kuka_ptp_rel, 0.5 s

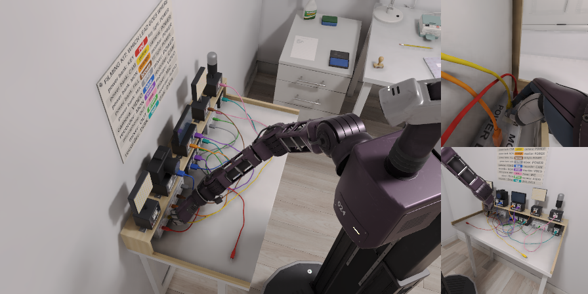R joints 2 44 -27 67 -9 6 -7, 477 -377 827, 63 -45 -63, 60 80 2, 0, tips 15 32 104, 13 51 105, 6 38 53, -8 35 47, -18 34 43. Torso joints 823. Base. Camera 556 296 2048, -22 -58 -78, -93 36 0

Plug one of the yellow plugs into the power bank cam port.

PTP_REL {A1 1.50, A2 0.92, A3 -2.47, A4 0.08, A5 -0.09, A6 -2.36, A7 0.53}
SET_thumb({thumb_x -1.0, thumb_y -0.6, thumb_z -0.3})
SET_little({little_x -0.3, little_y 1.0, little_z 0.1})
